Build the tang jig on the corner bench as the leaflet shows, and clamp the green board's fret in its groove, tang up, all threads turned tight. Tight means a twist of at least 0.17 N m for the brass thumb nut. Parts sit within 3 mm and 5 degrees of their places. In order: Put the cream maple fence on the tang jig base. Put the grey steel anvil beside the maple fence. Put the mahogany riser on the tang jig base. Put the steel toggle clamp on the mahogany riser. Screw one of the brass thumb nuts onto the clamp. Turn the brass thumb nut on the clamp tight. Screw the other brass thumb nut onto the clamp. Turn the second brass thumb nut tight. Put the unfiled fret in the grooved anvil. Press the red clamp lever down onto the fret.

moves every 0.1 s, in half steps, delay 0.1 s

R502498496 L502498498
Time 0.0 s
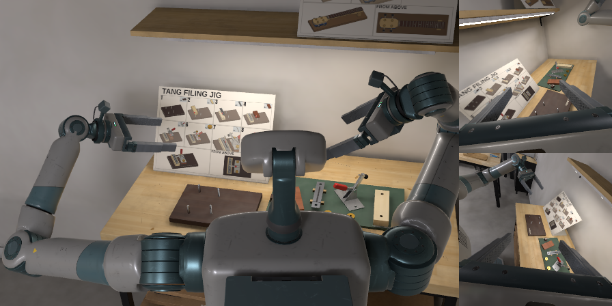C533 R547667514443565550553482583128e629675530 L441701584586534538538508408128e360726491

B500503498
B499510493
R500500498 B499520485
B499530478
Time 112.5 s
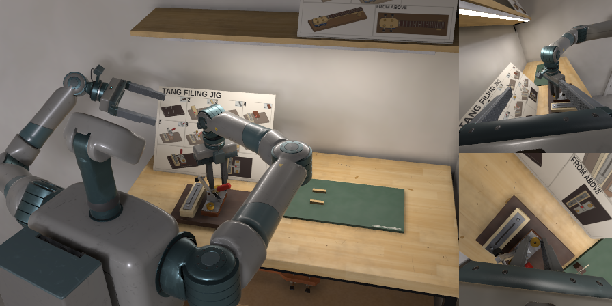C533 R473764597500600500590500545031e525694529 L431701622594534491488508401128e316726580

R500498496500350500500
R500498496500350500500
R500498496500350500500
R500498496500350500500
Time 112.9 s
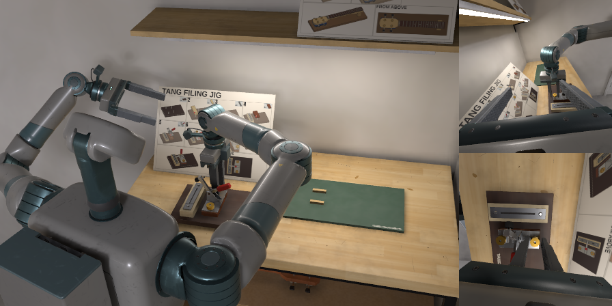C533 R473764597500600500528500596031e525695529 L431701622594534491488508401128e316726580

R500498498500350500500
R500498498500350500500
R500498498500350500500
R500498496500350500500
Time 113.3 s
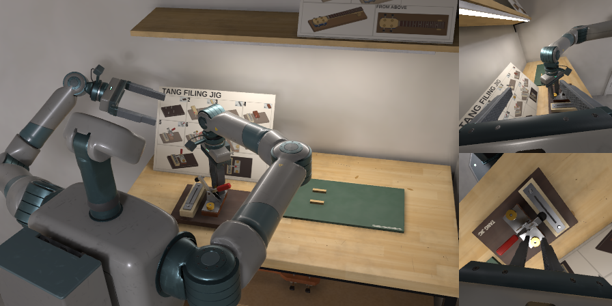C533 R473764597500600500448500585031e525695529 L431701622594534491488508401128e316726580

R502496496500350500500
R502496496500350500500
R502498498500350500500
R500498498500374500500
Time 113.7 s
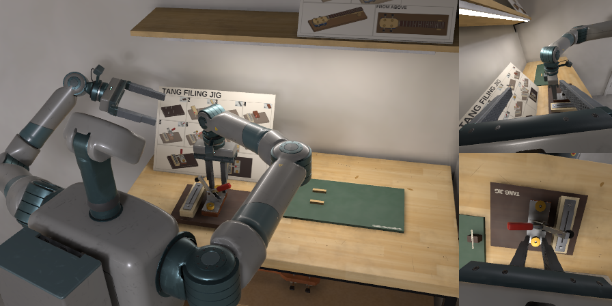C533 R473764597500600500402500519031e525695529 L431701622594534491488508401128e316726580

R500498498500418500500
hold
R500498496
hold
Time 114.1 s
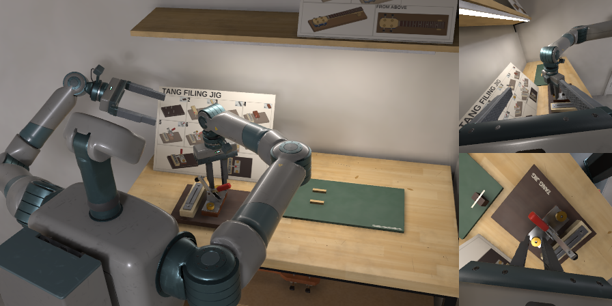C533 R473764597500600499406500465031e525695529 L431701622594534491488508401128e316726580

hold
R500498496502500500485
hold
R502498498
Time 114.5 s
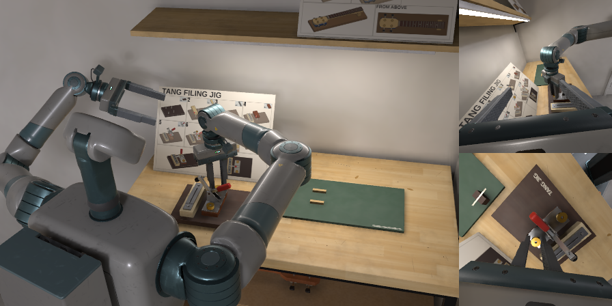C533 R473764597500600500407500463023e525695529 L431701622594534491488508401128e316726580

hold
R502498498500508500500
R502498498500544500500
R502498498500586500500
R502498498500618500500
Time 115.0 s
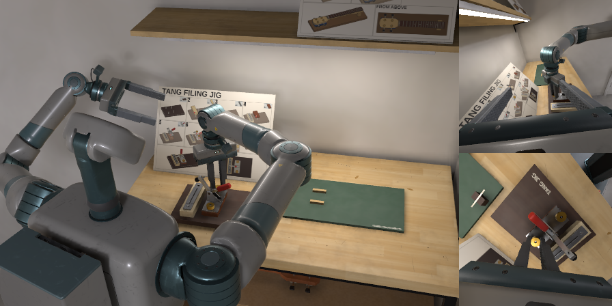C533 R473764597500600500405500469022e525695529 L431701622594534491488508401128e316726580

R502498498500634498500
R502498498500640498500
R502498498500642500500
R500498498500642500500
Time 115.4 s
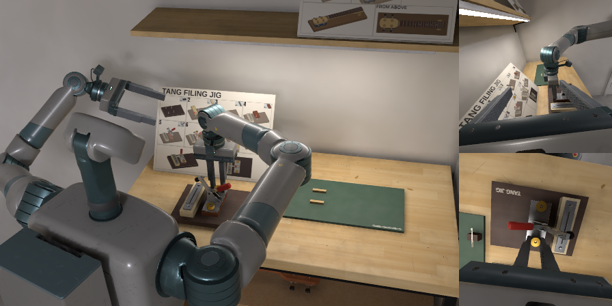C533 R473764597500600500407500536022e525695529 L431701622594534491488508401128e316726580

R500498498500642500500
R500498498500642498500
R500498498500642498500
R500498498500642500500
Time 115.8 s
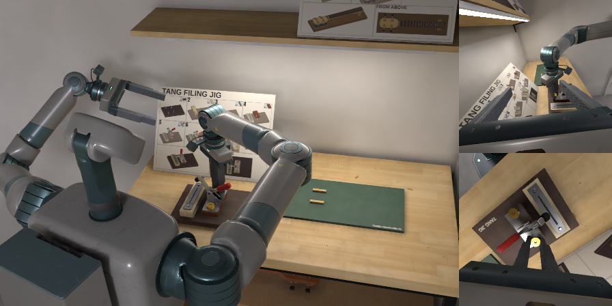C533 R473764597500600500459500591022e525695529 L431701622594534491488508401128e316726580

R500498498500642500500
R500498498500642500500
R500498500500642500500
R500498500500644500500
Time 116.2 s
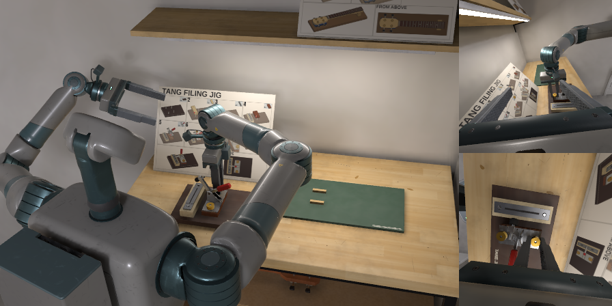C533 R473764597500600500535500594022e525695529 L431701622594534491488508401128e316726580

R500498500500644500500
R500498500500644500500
R500498500500642500500
R500498500500642500500
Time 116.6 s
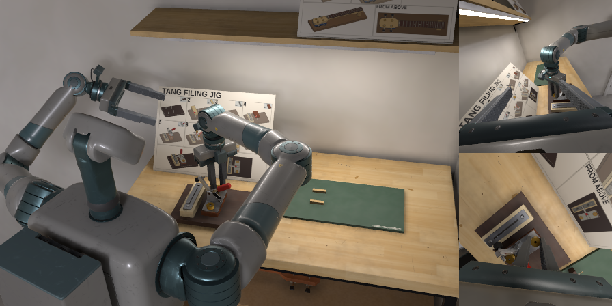C533 R473764596500600500591500541022e525694529 L431701621594534491488508401128e316726580

R500498500500642500500
R502498500500642500500
R502498500500642500500
R502498500500642500500
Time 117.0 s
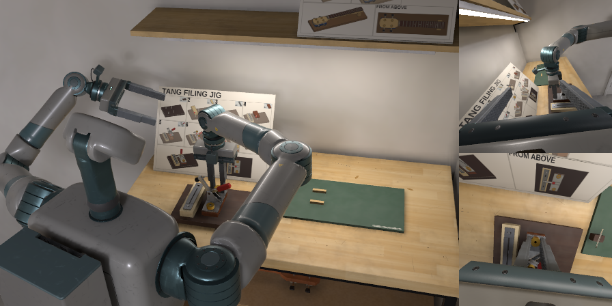C533 R473764596499600500593500464022e525694529 L431701622594534491488508401128e316726580

R502498500500642498500
R502498500500642498500
R502498500500642498500
R502498500500644498500
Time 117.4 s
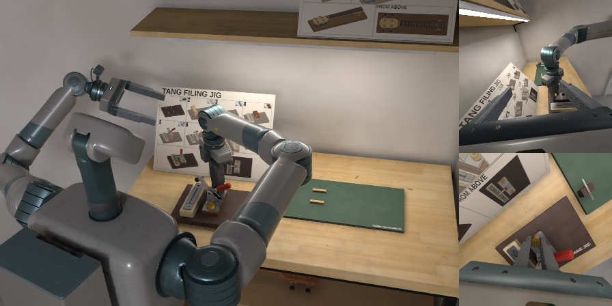C533 R473764597499600500541500409022e525694529 L431701622594534491488508401128e316726580

R502498500500636498500
R504498500500600500500
hold
hold
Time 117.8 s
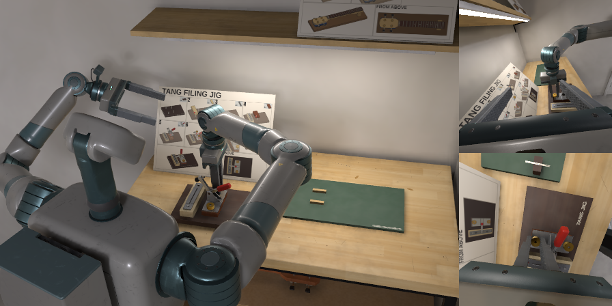C533 R473765597500600500470500405022e525694529 L431701622594534491488508401128e316726580

hold
hold
hold
R502498498500490500510
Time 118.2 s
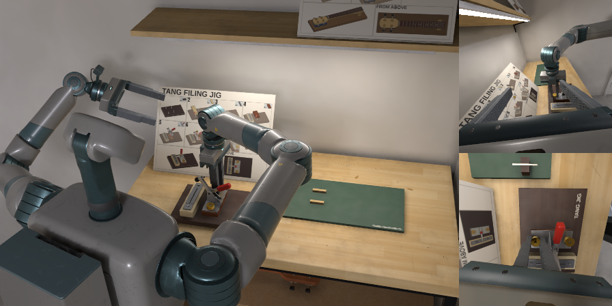C533 R473765597500600500460500408022e525694529 L431701622594534491488508401128e316726580

R502498498500472500509
R500498496500434500500
R500498496500396500500
R500498496500368500500
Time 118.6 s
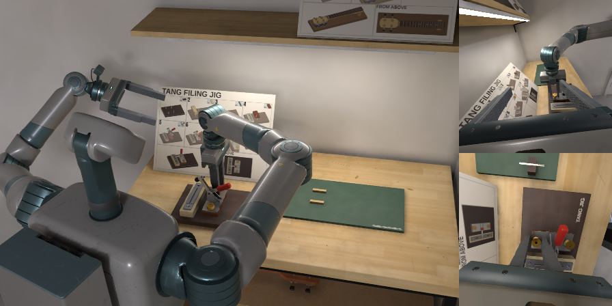C533 R473765597500600500473500404031e525694529 L431701622594534491488508401128e316726580

R500498496500356500500
R500498498500352500500
R500498498502350500500
R500498498502350500500
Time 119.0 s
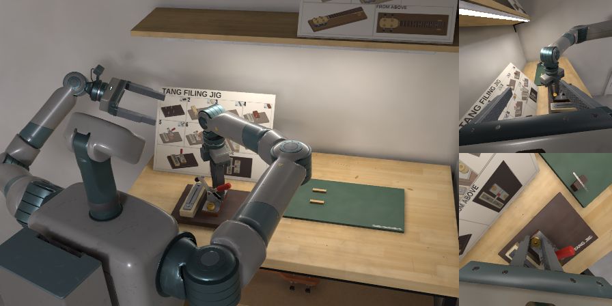C533 R473765597500600499546500411031e525694529 L431701622594534491488508401128e316726580

R500498496502350500500
R500498496500350500500
R500498496500350500500
R500498498500350500500
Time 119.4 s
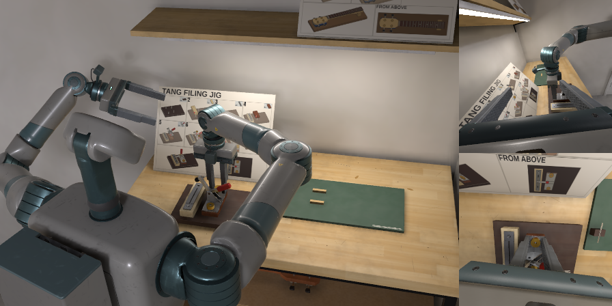C533 R473765597500600500596500474031e525694529 L431701622594534491488508401128e316726580

R500498498500350502500
R500498498500350502500
R500498496500350500500
R502498496500350500500
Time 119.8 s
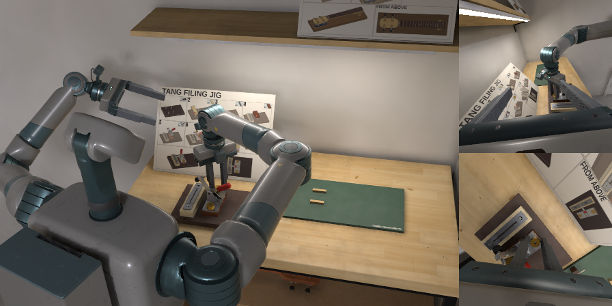C533 R473765597500600499584501553031e525695529 L431701622594534491488508401128e316726580

R500498496500350500500
R500498498500350500500
R500498498500350500500
R500498498500350500500
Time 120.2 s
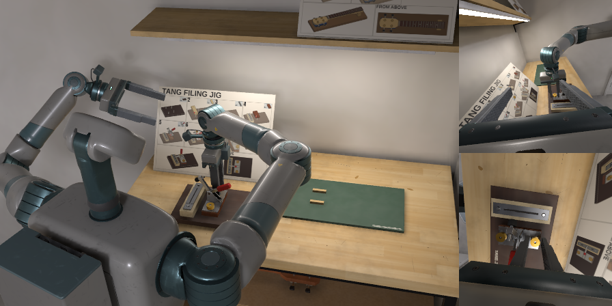C533 R473765597500600499518501598031e525695529 L431701622594534491488508401128e316726580

R500498496500350502500
R500498496500350502500
R502498496500350500500
R502498496500350500500
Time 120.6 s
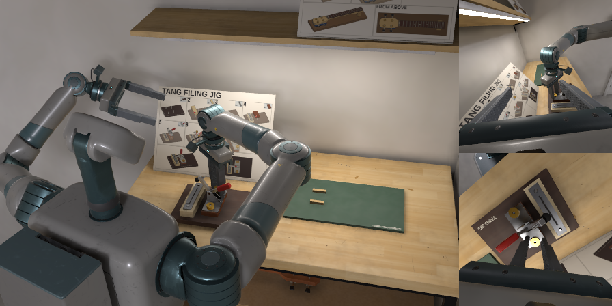C533 R473765597500600499439500579031e525695529 L431701622594534491488508401128e316726580

R502498498500350500500
R500496498500350500500
R500496498500358500500
R500498496500396500500
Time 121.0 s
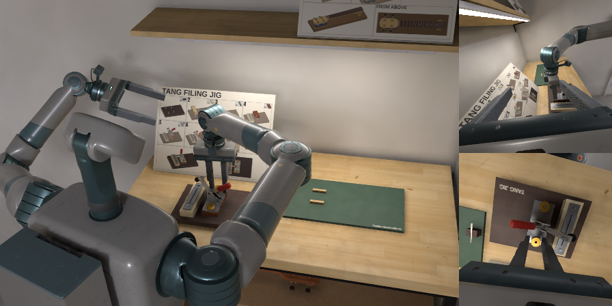C533 R473765597500600500400500509031e525695529 L431701622594534491488508401128e316726580

R500498496500440500500
hold
hold
hold
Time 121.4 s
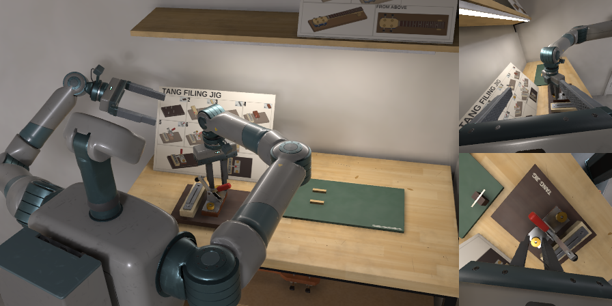C533 R473765597500600500407500464031e525695529 L431701622594534491488508401128e316726580

hold
hold
R500498498502500500485
hold
hold
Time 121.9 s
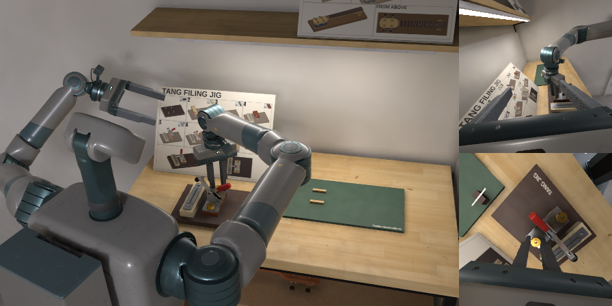C533 R473765597500600500407500463022e525695529 L431701622594534491488508401128e316726580

hold
R502498498500524500500
R502498498500566500500
R502498498500606500500
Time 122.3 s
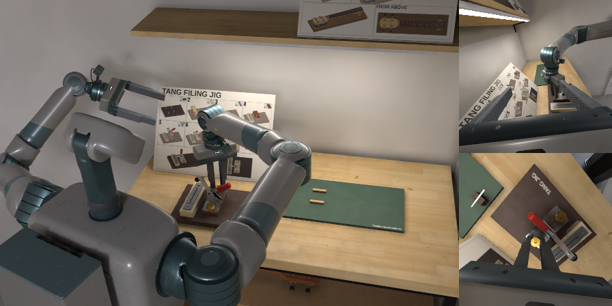C533 R473765597500600500405500469022e525695529 L431701622594534491488508401128e316726580

R502498498500628500500
R502498498500638500500
R500498498500640500500
R500498498500642500500
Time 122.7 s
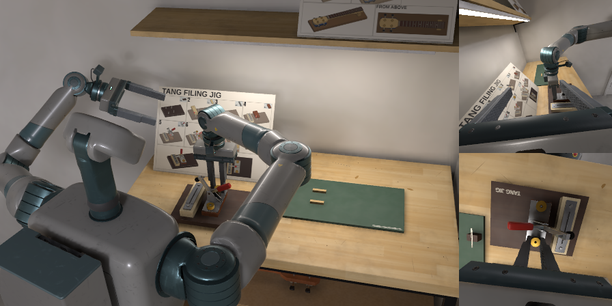C533 R473765597500600499407500536022e525695529 L431701622594534491488508401128e316726580

R500498498500642498500
R500498498500642498500
R500498498500642498500
R500498498500642498500
